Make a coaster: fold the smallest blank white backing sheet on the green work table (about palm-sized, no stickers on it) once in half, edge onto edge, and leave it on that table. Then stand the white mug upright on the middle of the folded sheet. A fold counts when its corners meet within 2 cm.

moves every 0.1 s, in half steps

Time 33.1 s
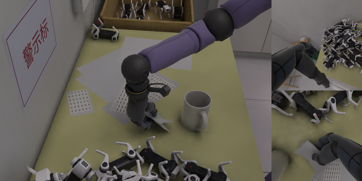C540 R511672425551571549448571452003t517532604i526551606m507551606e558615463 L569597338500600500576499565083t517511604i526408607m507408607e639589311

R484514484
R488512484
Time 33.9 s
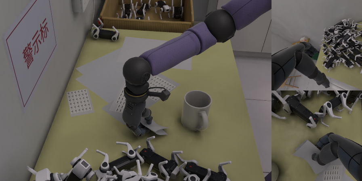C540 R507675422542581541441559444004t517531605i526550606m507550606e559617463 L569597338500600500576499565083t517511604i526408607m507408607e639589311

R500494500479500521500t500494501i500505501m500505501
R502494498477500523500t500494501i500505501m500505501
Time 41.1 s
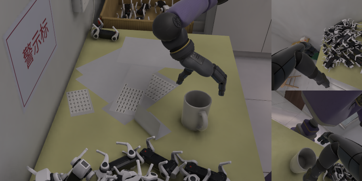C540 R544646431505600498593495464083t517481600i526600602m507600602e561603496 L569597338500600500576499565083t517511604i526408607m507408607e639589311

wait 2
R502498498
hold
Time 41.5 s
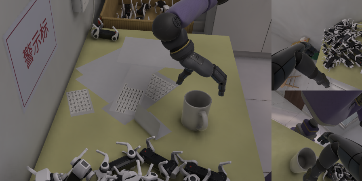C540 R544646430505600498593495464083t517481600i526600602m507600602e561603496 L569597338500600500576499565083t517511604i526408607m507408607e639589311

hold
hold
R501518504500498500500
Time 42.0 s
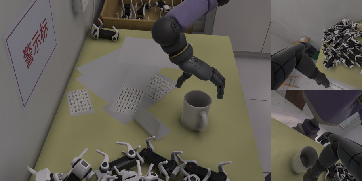C540 R543651431505600498593495465083t517481600i526600602m507600602e562604495 L569597338500600500576499565083t517511604i526408607m507408607e639589311

R502550502
R504542501
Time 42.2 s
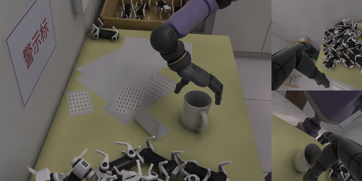C540 R543657431505600498593494465083t517481600i526600602m507600602e563606494 L569597338500600500576499565083t517511604i526408607m507408607e639589311

R504530501
R502516500
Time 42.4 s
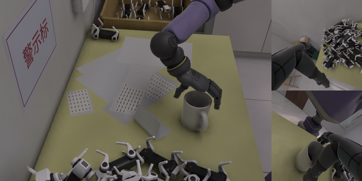C540 R543660432505600498593495465083t517481600i526600602m507600602e564608493 L569597338500600500576499565083t517511604i526408607m507408607e639589311

hold
hold
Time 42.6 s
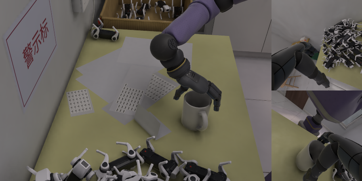C540 R543661432505600498593495465083t517481600i526600602m507600602e564608493 L569597338500600500576499565083t517511604i526408607m507408607e639589311

hold
Rt500510505i500488505m500488505
Rt500512505
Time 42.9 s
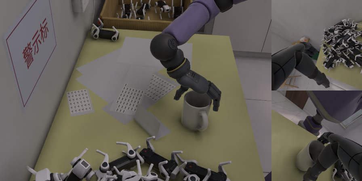C540 R543661431505600498593495465083t516485602i526595605m507595605e564608493 L569597338500600500576499565083t517511604i526408607m507408607e639589311

Rt500511505i500488504m500488504
Rt500512502i500490501m500490501
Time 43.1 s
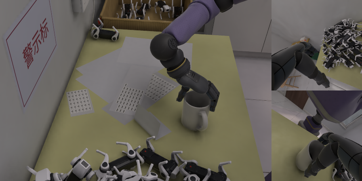C540 R543661431505600498593495465082t516490605i526588607m507588607e564608493 L569597338500600500576499565083t517511604i526408607m507408607e639589311

Rt500501500i500499500m500499500
Rt501512503i500491501m500496501
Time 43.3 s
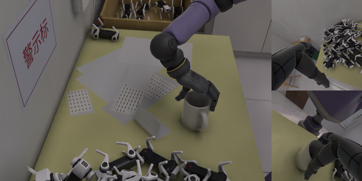C540 R543661431505600498593495465083t516487603i526589606m507589606e564608493 L569597338500600500576499565083t517511604i526408607m507408607e639589311

Rt501529505i500480501m500490501
Rt501539503i500471499m500485501
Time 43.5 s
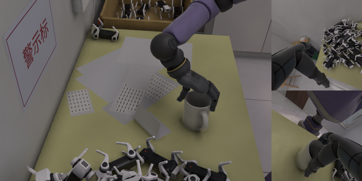C540 R543661431505600498593495465079t517494606i526589606m507589606e564608493 L569597338500600500576499565083t517511604i526408607m507408607e639589311

R502488500m500484501
R502472500t500534500i500468497m500481500
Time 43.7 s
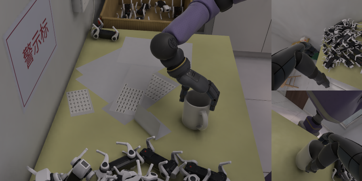C540 R543660432505600498593495465073t518499606i526587606m507587606e564608493 L569597338500600500576499565083t517511604i526408607m507408607e639589311

R502452498500502500500m500481500
R502430498500506500500t499532500
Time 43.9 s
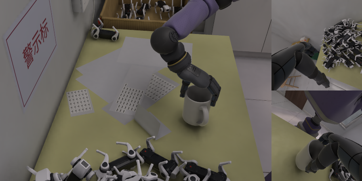C540 R543654431505600498593495464073t518498606i526587606m507587606e563606494 L569597338500600500576499565083t517511604i526408607m507408607e639589311

R488418496500514500500e489482509
R467418492500524500500e484484498
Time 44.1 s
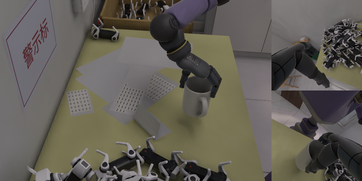C540 R541646431505600498590495458073t517498606i526586606m507586606e562604496 L569597338500600500576499565083t517511604i526408607m507408607e639589311

R444434484500530500500
R422464480500534500500
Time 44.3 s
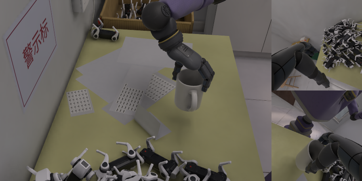C540 R534640429505600497585495447073t517498606i526586606m507586606e560602495 L569597338500600500576500565083t517511604i526408607m507408607e639589311

R412486476500536500500
R412494476500534502500
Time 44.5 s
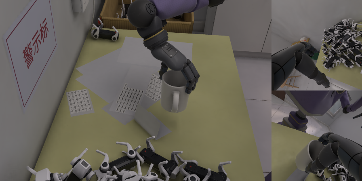C540 R523639427505600497576494436073t517497606i526586606m507586606e557602490 L569597338500600500576499565083t517511604i526408607m507408607e639589311

R420498477500530502500
R432502481500524502500
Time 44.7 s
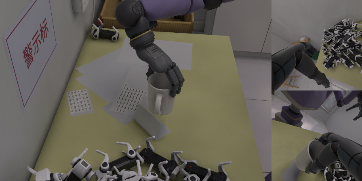C540 R515639424504600496569494428073t517497606i526586606m507586606e554602485 L569597338500600500576499565083t517511604i526408607m507408607e639589311

R448506485500518502500
R467514492500512502500
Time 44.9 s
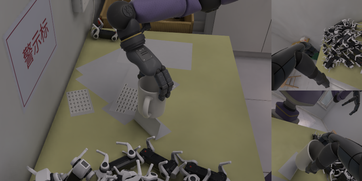C540 R509641423504600496565494424073t517497606i526586606m507586606e551602480 L569597338500600500576499565083t517511604i526408607m507408607e639589311

R482514496500508502500
Rt498533501
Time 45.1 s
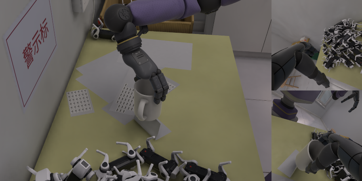C540 R507643422504600496563494422073t517497606i526586606m507586606e551602479 L569597338500600500576499565083t517511604i526408607m507408607e639589311

R502496500
hold
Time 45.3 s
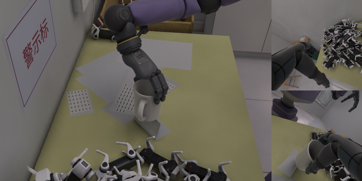C540 R507643422503600496563494422074t516496606i526586606m507586606e551602478 L569597338500600500576499565083t517511604i526408607m507408607e639589311

hold
hold
R506508501
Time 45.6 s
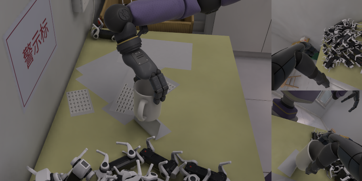C540 R507643422503600496563495422075t516496606i526586606m507586606e551602479 L569597338500600500576499565083t517511604i526408607m507408607e639589311

R510522503
R519524511
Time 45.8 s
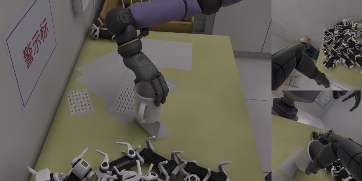C540 R508646423503600496563495422075t516496606i526586606m507586606e552603479 L569597338500600500576499565083t517511604i526408607m507408607e639589311

R526520518
R528524520
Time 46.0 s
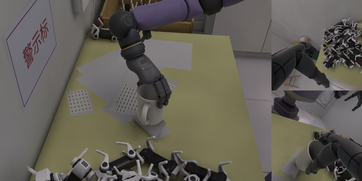C540 R510649425503600496563495422075t516496606i526586606m507586606e554604481 L569597338500600500576499565083t517511604i526408607m507408607e639589311

R522530515t500534501i500471498m500484501
R515534508
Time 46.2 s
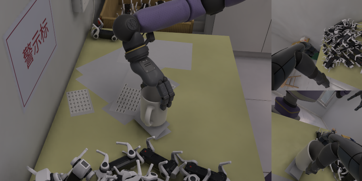C540 R513652426503600496563495422075t516496606i526586606m507586606e556606483 L569597338500600500576499565083t517511604i526408607m507408607e639589311

R508532501
R504526501
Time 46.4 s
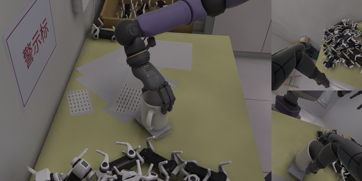C540 R513656427503600496563494422074t516496606i526586607m507586607e557607483 L569597338500600500576499565083t517511604i526408607m507408607e639589311

R502518500
hold
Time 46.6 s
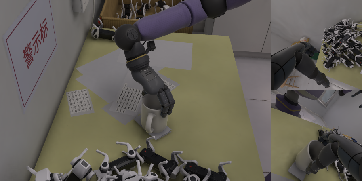C540 R513659427503600496563495422074t516496606i526586607m507586607e557608482 L569597338500600500576499565083t517511604i526408607m507408607e639589311

R502498498
hold
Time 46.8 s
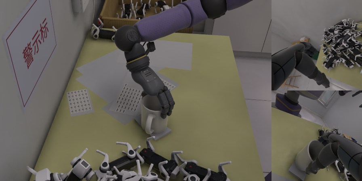C540 R513660426503600496563495422074t516496606i526586607m507586607e557608482 L569597338500600500576499565083t517511604i526408607m507408607e639589311

hold
hold
R500498500
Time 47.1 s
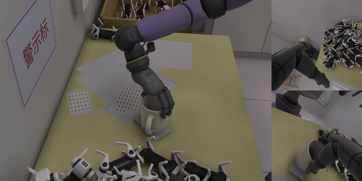C540 R513660426503600496563495422074t516496606i526586607m507586607e557608481 L569597338500600500576499565083t517511604i526408607m507408607e639589311

R500502498
R500504498t501532501i500470498m500483501
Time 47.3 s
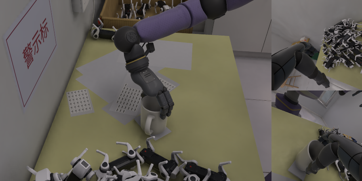C540 R513661426503600496563494422074t516496606i526586607m507586607e556608481 L569597338500600500576499565083t517511604i526408607m507408607e639589311

R504494501
R504494501
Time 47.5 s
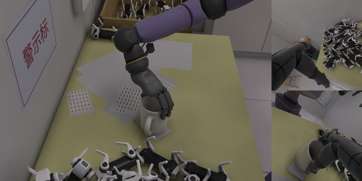C540 R513660426503600495563494422074t517496606i526586607m507586607e556608481 L569597338500600500576499565083t517511604i526408607m507408607e639589311

hold
hold
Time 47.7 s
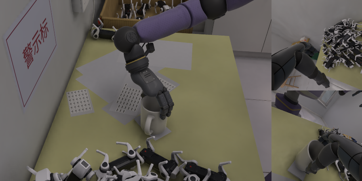C540 R513660426503600495563494422074t517496606i526586607m507586607e556608481 L569597338500600500576499565083t517511604i526408607m507408607e639589311

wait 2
R502498500t499527501i500474498m500486500
Rt500511502i500489501m500494501
Rt500499500i500501500m500501500
Rt500498500i500503500m500503500
Rt500497499i500504500m500504500
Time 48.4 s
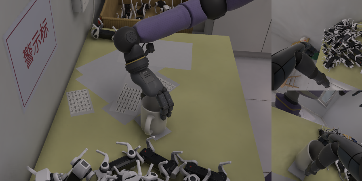C540 R513661426503600495563494422082t517492605i526589607m507589607e556608481 L569597338500600500576499565083t517511604i526408607m507408607e639589311

Rt500490495i500513495m500513495
Rt498487493i500514494m500514494
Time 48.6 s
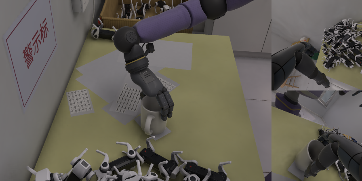C540 R513661426503600495563494422083t517488603i526595605m507595605e556608481 L569597338500600500576499565083t517511604i526408607m507408607e639589311

Rt499489494i500509496m500509495
Rt500495498i500502499m500502499
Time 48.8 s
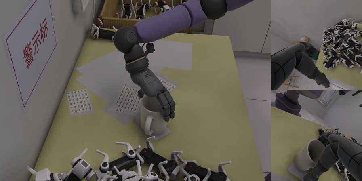C540 R513661426503600496563494422083t516480599i526601602m507601602e556608481 L569597338500600500576499565083t517511604i526408607m507408607e639589311

Rt502500500
R502494500t501501500
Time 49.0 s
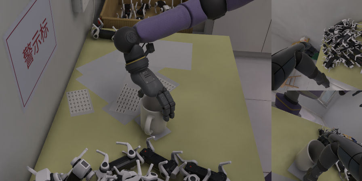C540 R513661426503600496563494422083t517480600i526601602m507601602e556608481 L569597338500600500576499565083t517511604i526408607m507408607e639589311

R502484500t500501500
R502468498
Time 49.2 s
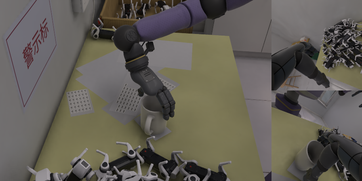C540 R512659426503600496563495422083t517481600i526600602m507600602e556608481 L569597338500600500576499565083t517511604i526408607m507408607e639589311

R504450499
R504434501
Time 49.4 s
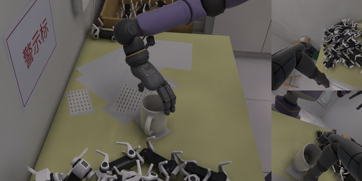C540 R513653426503600496563495422083t517481600i526600602m507600602e556607482 L569597338500600500576499565083t517511604i526408607m507408607e639589311

R512422504
R524414503
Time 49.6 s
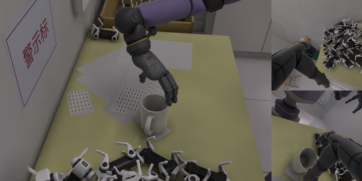C540 R513647426503600496563495422083t517481600i526600602m507600602e555604485 L569597338500600500576499565083t517511604i526408607m507408607e639589311

R545420510
R564436517
